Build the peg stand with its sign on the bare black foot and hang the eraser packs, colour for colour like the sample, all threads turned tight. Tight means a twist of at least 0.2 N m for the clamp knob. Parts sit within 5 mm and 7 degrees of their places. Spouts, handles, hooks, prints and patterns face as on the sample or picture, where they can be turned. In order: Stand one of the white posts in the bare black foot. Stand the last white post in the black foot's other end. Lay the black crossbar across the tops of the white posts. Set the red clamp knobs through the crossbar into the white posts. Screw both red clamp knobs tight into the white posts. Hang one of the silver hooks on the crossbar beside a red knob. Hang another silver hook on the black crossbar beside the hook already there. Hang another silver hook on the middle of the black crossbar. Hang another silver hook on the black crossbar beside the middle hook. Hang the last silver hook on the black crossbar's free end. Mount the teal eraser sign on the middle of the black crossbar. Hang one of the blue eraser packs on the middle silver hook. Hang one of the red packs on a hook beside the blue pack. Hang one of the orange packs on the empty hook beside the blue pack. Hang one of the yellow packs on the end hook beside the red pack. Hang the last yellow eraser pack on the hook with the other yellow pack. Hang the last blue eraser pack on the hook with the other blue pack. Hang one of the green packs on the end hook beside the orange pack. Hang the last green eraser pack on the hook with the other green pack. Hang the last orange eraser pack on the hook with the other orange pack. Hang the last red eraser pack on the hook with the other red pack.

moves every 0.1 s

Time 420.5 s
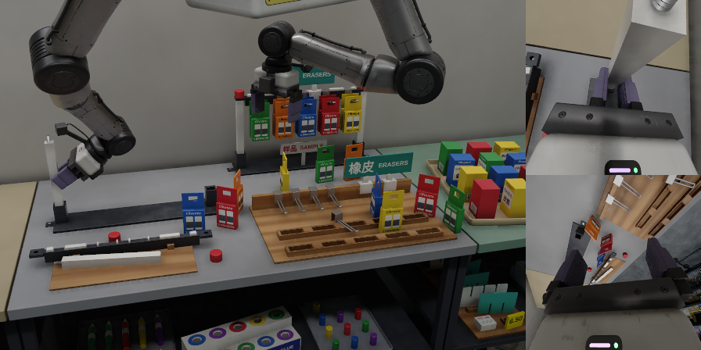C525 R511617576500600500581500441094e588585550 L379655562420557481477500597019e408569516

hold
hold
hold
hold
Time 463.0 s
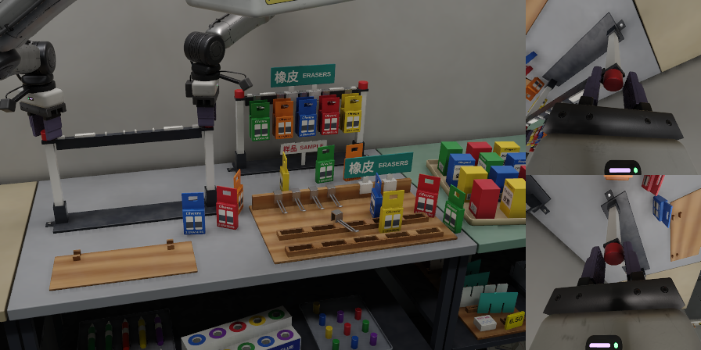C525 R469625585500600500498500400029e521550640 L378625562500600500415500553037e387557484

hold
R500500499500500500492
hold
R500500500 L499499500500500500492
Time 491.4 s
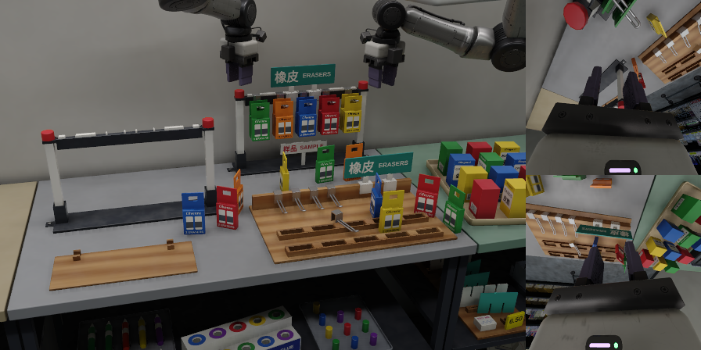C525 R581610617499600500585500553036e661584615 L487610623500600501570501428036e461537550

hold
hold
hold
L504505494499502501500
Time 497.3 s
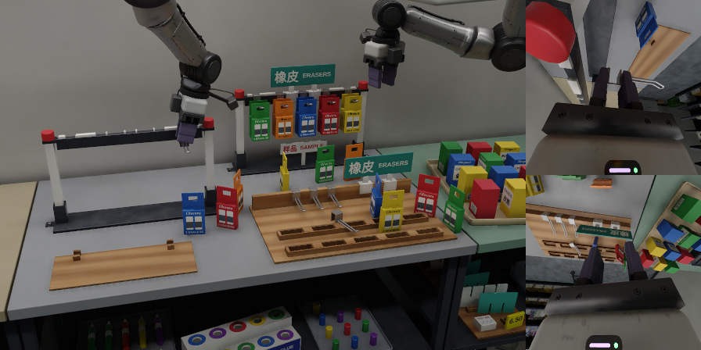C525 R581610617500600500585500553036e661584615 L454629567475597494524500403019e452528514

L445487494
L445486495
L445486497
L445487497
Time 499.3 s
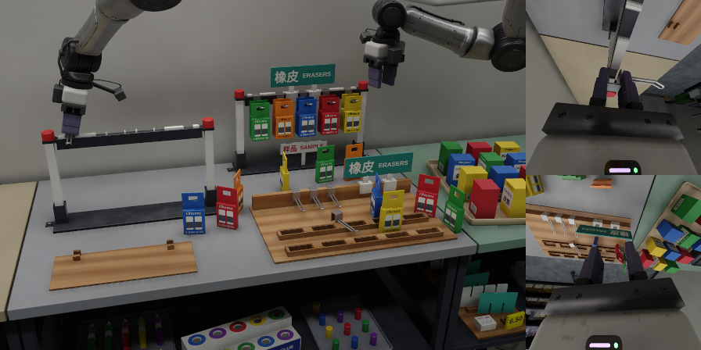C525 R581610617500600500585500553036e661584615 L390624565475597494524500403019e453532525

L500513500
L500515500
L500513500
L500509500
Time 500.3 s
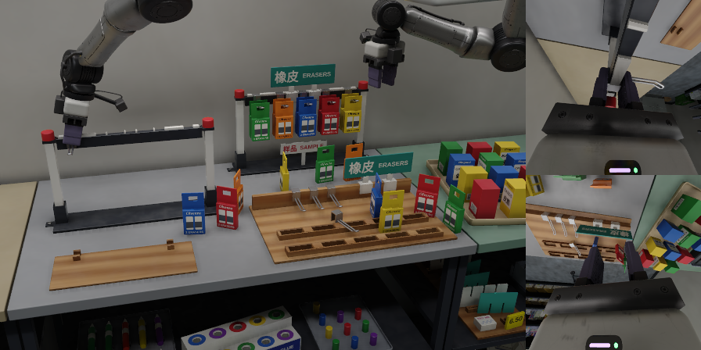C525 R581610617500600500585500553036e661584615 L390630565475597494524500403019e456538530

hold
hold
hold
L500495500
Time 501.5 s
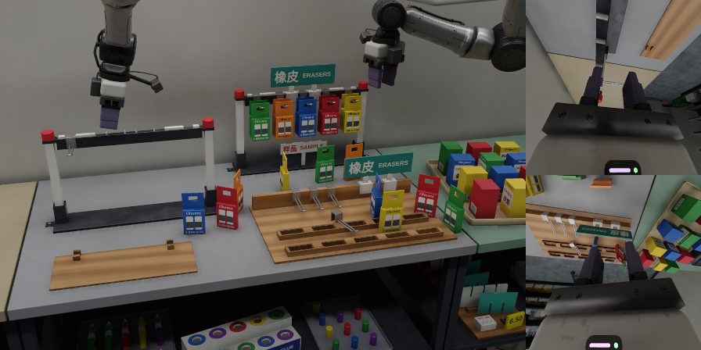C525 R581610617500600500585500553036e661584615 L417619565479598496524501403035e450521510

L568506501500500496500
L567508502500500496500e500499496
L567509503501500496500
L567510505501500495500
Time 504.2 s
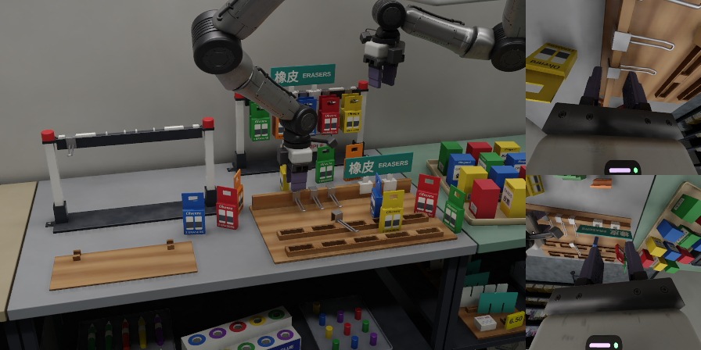C525 R581610617500600500585500553036e661584615 L525668584500600500523500403035e479566545

hold
L499500500
hold
hold
L501508500
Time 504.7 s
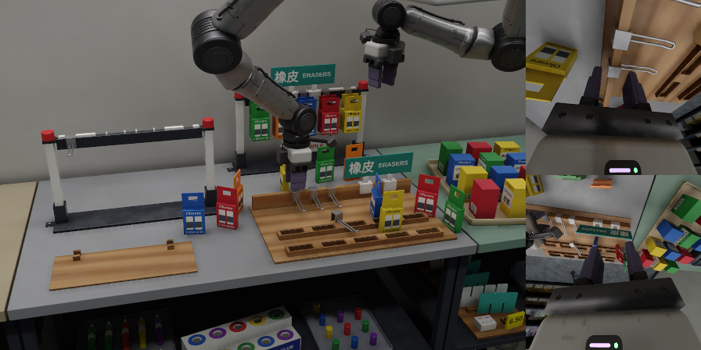C525 R581610617500600500585500553036e661584615 L525668584500600500523500403035e479566544

L501515499
L501518499500501500500
L500516500500501500479
L499510500
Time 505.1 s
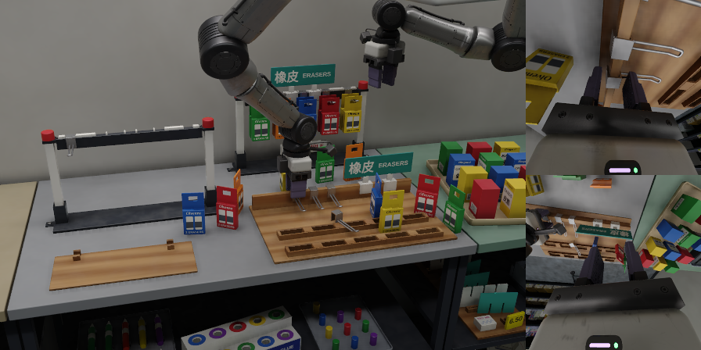C525 R581610617500600500585500553036e661584615 L525674584500600500523500403035e483569545

L500504500
hold
hold
hold
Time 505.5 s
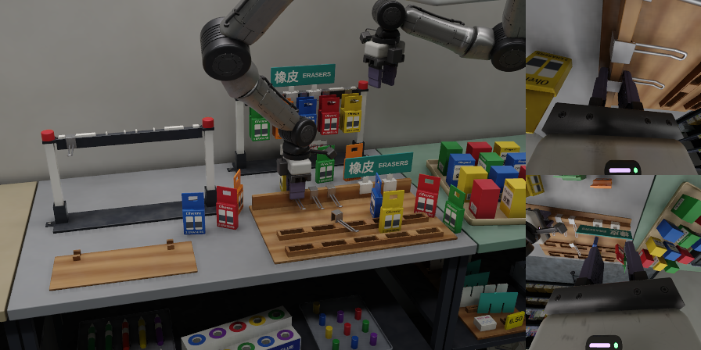C525 R581610617500600500585500553036e661584615 L525675584500600500522500403020e484570545

L500499500
L500492500500500500491
L500484500
L499477500
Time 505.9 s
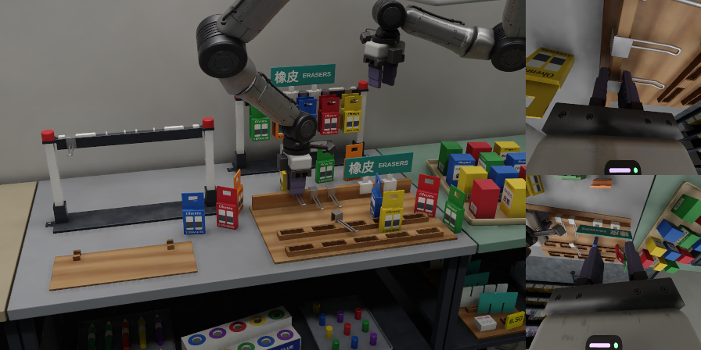C525 R581610617500600500585500553036e661584615 L525671584500600500522500403020e482568545

L498472499
L490465497e477479494
L480460493e471472489
L465460488e466466480
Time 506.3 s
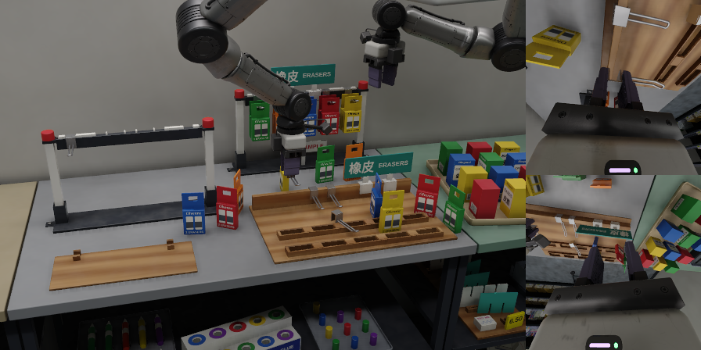C525 R581610617500600500585500553036e661584615 L519655582500600500523500403019e472560542

L454463484e465463472
L446467482e467461468
L443470483500499500500
L442472484
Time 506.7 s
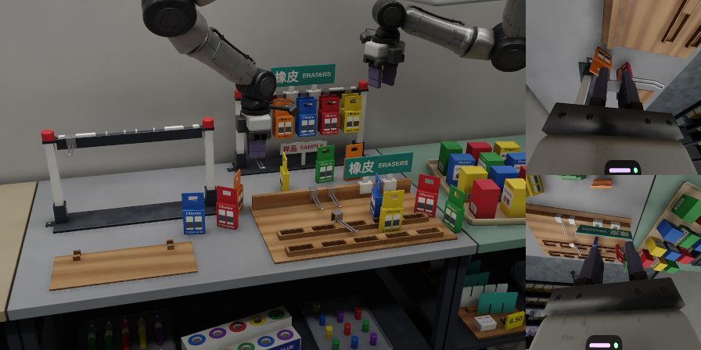C525 R581610617500600500585500553036e661584615 L496642575500600500523500403019e459544528

L442473486
L441474488
L440475490
L439477491
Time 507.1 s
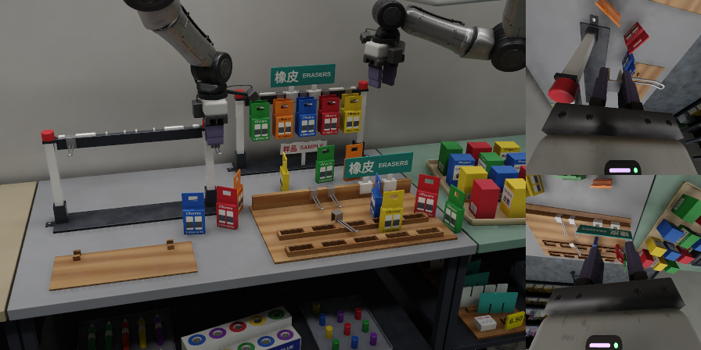C525 R581610617500600500585500553036e661584615 L471631570500600500523500403019e452530515

L438478492
L438480495e496480486
L437481497e497484492
L437482499e498489497
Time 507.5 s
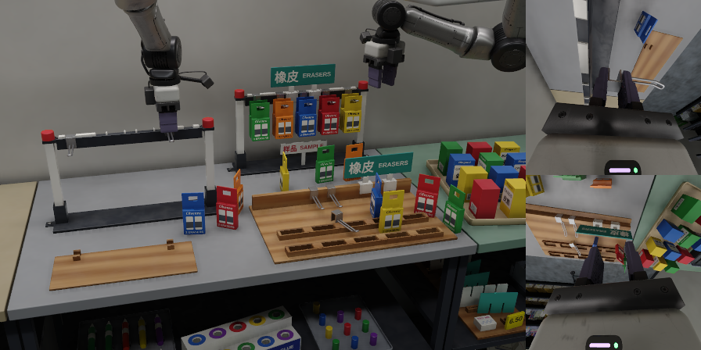C525 R581610617500600500585500553036e661584615 L444622568500600500524500403019e450521508

L436484499
L435485502
L437488503
L443495504
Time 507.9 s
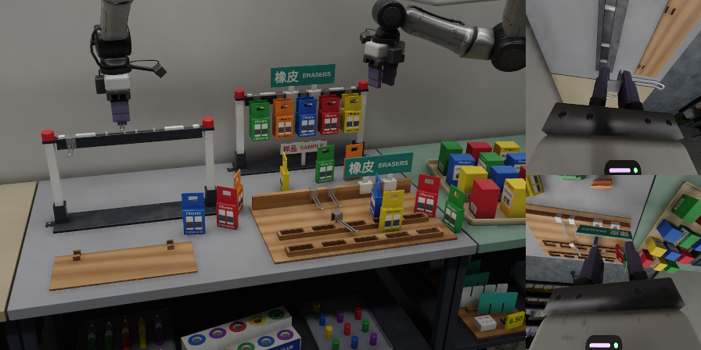C525 R581610617500600500585500553036e661584615 L417616568501600500524500403019e450520511

L452503504
L471511503
L488515501
L498512500
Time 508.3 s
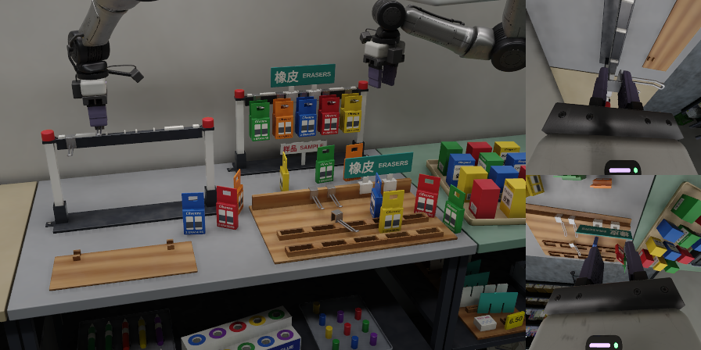C525 R581610617500600500585500553036e661584615 L406621569500600500524500403019e451527520

hold
hold
hold
L500504501500499500500
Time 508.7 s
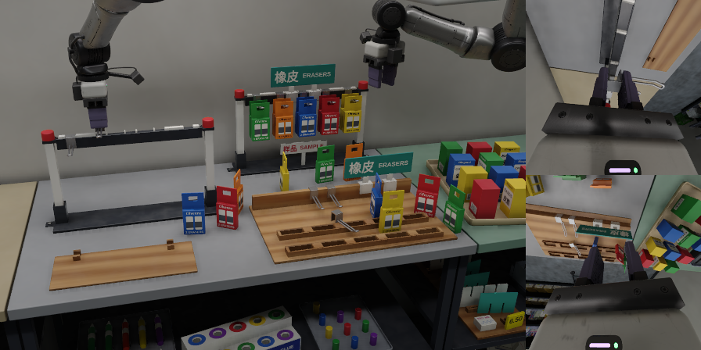C525 R581610617500600500585500553036e661584615 L407621569500600500524500403019e452527520

L500508501
L501510501
L500510500
L500513500
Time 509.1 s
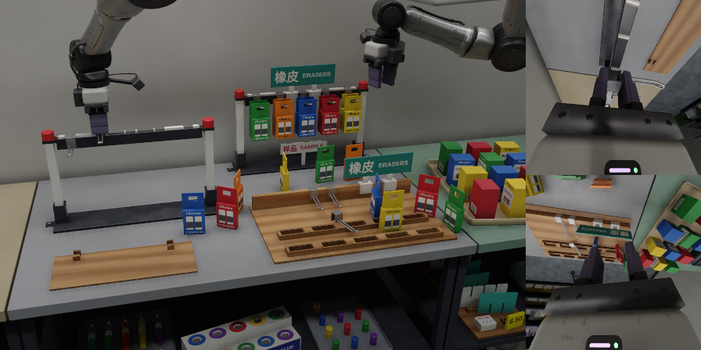C525 R581610617500600500585500553036e661584615 L407626570500600500524500403019e453530522

L500515500
L500513499
L500509500
hold
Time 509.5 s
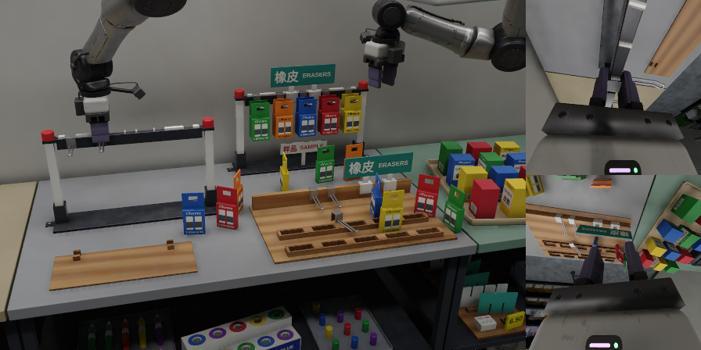C525 R581610617500600500585500553036e661584615 L407631569500600500524500403020e454534525

hold
hold
L500500500500500500512
hold
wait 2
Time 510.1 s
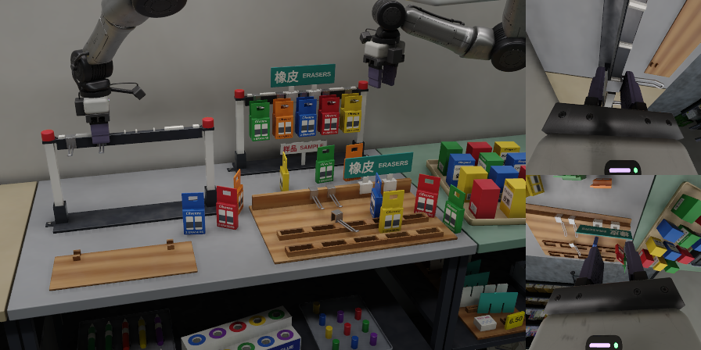C525 R581610617500600500585500553036e661584615 L407631569500600500524500403031e454535525

hold
L500493500e497491498
L501485500
L507477501
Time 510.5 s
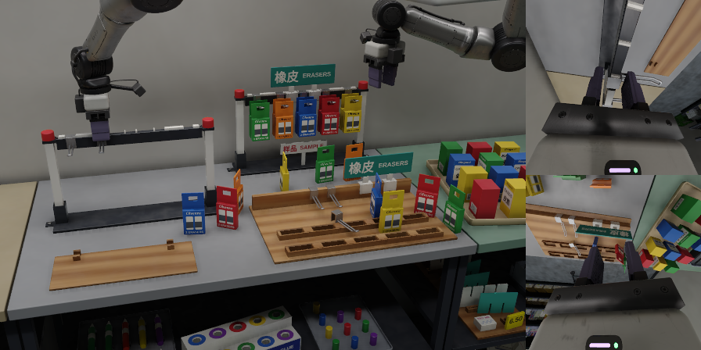C525 R581610617500600500585500553036e661584615 L407628570500600500524500403031e453531524

L519476502500500500504
L537481505
L554488508
L564495509
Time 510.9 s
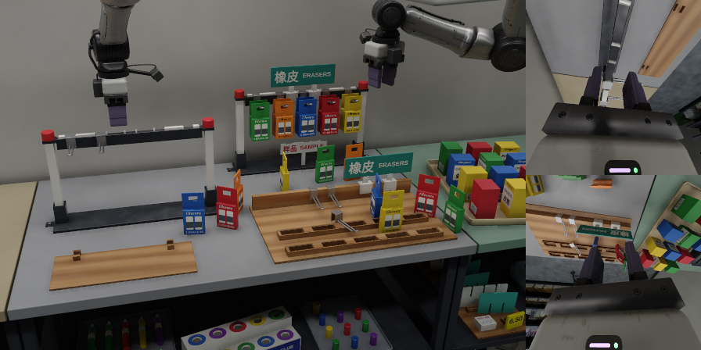C525 R581610617500600500585500553036e661584615 L421619571499600500524500403035e450522514

L566498509e498490493
L567499509e499495499
L566499510e500500502
L567499509e501505506
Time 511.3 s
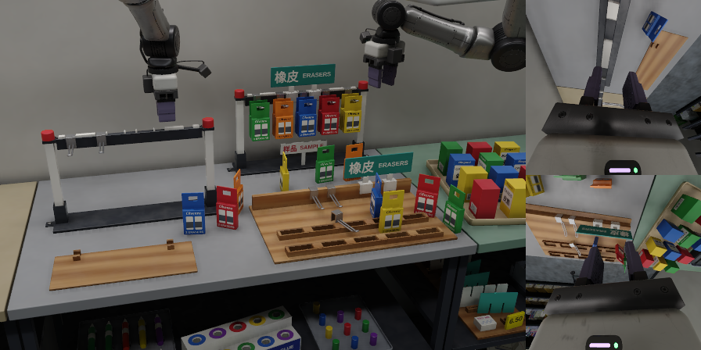C525 R581610617500600500585500553036e661584615 L449618575499600500524501403035e450520512

L567499509e501507511
L567499509e502510517
L566499509e503512522
L566501509e505516527
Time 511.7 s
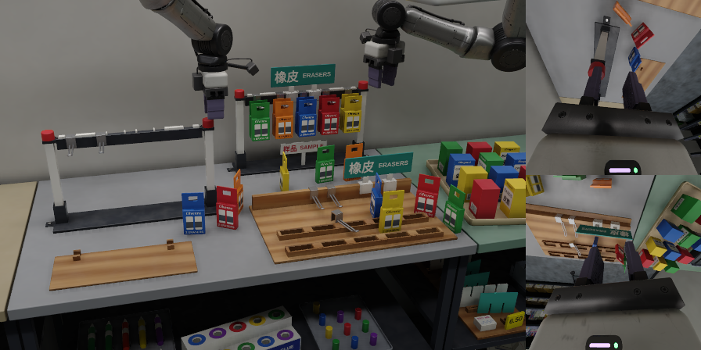C525 R581610617500600500585500553036e661584615 L477618579499600500524500403035e451524519

L566505509e507520531
L565510509e511525535
L564514509e516530538
L562521508e521534539
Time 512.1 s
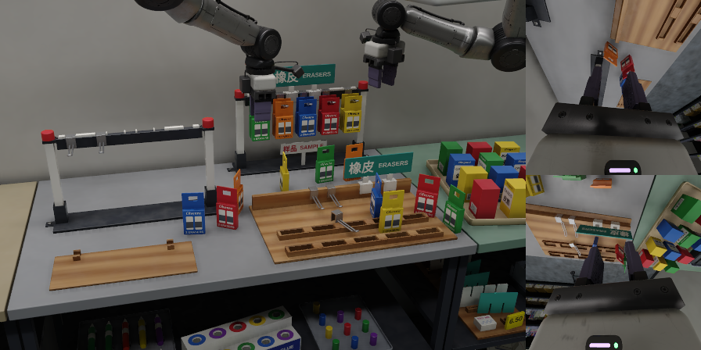C525 R581610617500600500585500553036e661584615 L505622583499600500524500403035e455534533

L559529508
L552538507
L546546506
L536553504
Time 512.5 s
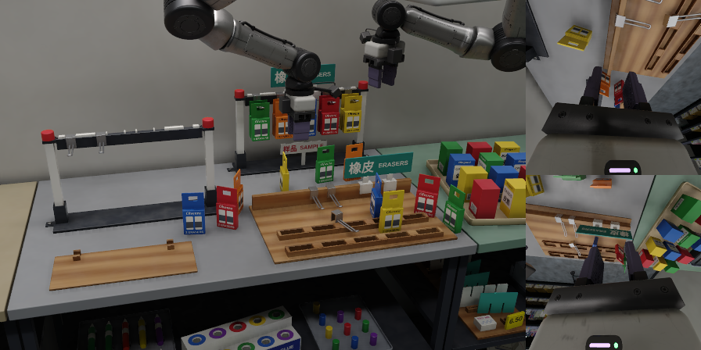C525 R581610617500600500585500553036e661584615 L526634586500600500524500403035e468551547

L527558504
L517557502
L510551501e528525507
L503537500
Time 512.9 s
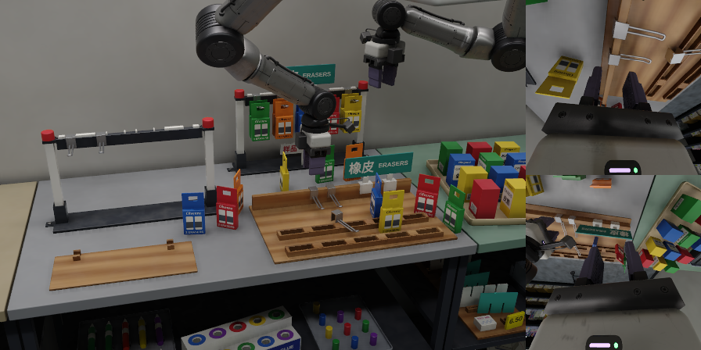C525 R582610617500600500585500553036e661584615 L537661587500600500524500403035e482565551

L500524501
L499512500
hold
L500500500
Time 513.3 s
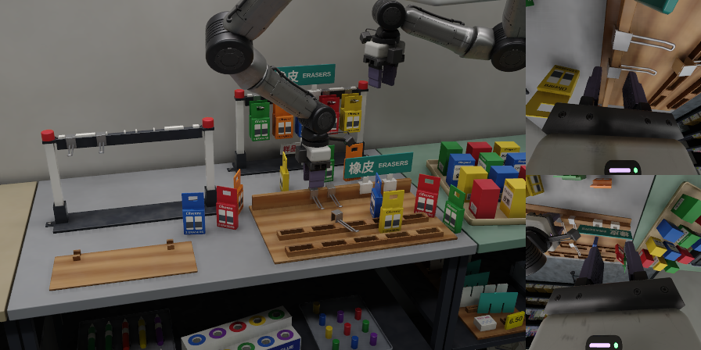C525 R581610617500600500585500553036e661584615 L537668587500600500524500403035e485568552

hold
L500501500
L500507500500501500500
L501514499500502500500
L501518499
